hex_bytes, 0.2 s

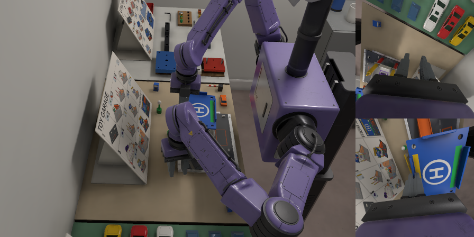R 66 835 929, -1 100 1, 100 1 -5, 3. L 48 854 667, 0 100 0, -96 0 -26, 30. Base. Camera 1058, 4 69 72, 100 -6 0

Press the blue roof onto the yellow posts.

7B08389317F77E27CBFED800800800800800800AF9800800800
